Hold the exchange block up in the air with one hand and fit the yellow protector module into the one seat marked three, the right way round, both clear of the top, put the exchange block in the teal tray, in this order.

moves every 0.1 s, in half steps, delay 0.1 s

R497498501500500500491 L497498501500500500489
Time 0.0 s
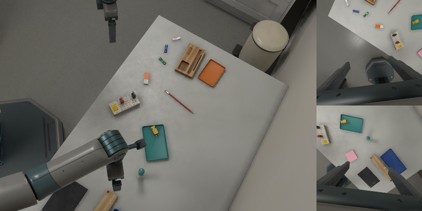C567 R493804318500600500518500402128e418727278 L482804462500600500519500402128e425751524

R495500502504504497500 L498500499498504499500
R492502503507512495478 L501502494496512496467
R487508504514526489500 L506506487492524494500
R480512504522540482481 L510510480487536489473
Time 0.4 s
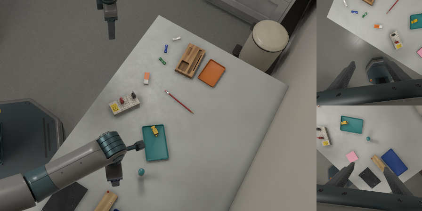C567 R493804318501600502515502401097e417727277 L482805461501600499515499401093e425752524

R476516504529548479500 L513514473485546486500
R473518504533552479478 L515514470484550483476
R473518504537554480500 L516516468485552481500
R474518507539554484484 L518514469486552479479
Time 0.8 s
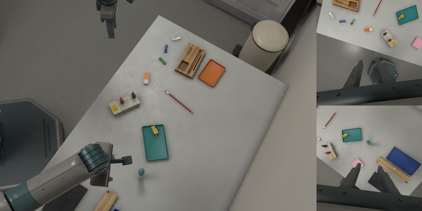C567 R489807319515598515490517402056e407733267 L484807457507599490490491401042e425756527

R474518507543554486500 L518516469486552479500e501536516
R474516507544552488500 L518514469487552478500
R475514505543546490500 L514512471488546479500
R479510505537536494500e457620443 L512510477490540479500
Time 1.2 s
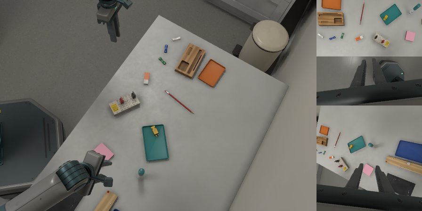C567 R486810319530590531464541416040e394747254 L488810452514597479460486409020e426762529

R481510506531530496500 L509508482493532483500
R485508508526526497500e471586468 L510508485495528484500
R483508507528526498500e456538480 L509508482495528484500
R481508506532528498500e437490491 L509508482494530481500
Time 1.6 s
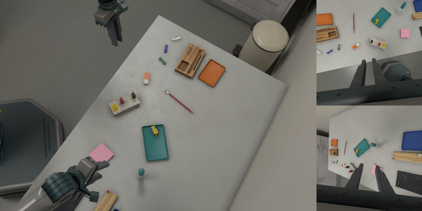C567 R483812320539582541452556433040e387765245 L490811448518594473443488419020e425767531

R480512504537528498500e430474496 L510508480493534479500
R493522505542526501500 L512510477494538477500
R512536508547520504500 L514512471494544472500
R542556514550508507500 L518512469494546468500
